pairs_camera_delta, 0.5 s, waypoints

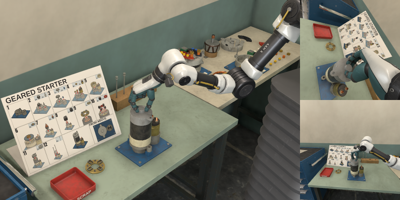R -29 31 1575, -5 83 56, -100 -4 -3, 18, tips 15 32 124, 23 65 125, 6 65 125, -10 40 62, -21 40 55. Base. Camera 1107, 5 -83 -56

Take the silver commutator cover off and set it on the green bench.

position x=+0 y=-6 z=-4 grip=-15 thumb thumb_x=+2 thumb_y=+14 thumb_z=-5 index index_x=-1 index_y=-8 index_z=-2 middle middle_x=+0 middle_y=-7 middle_z=-2 ring ring_x=+0 ring_y=+1 ring_z=-5 little little_x=+0 little_y=+1 little_z=-4 | base forward=+0 left=+0 turn_left=+0.0
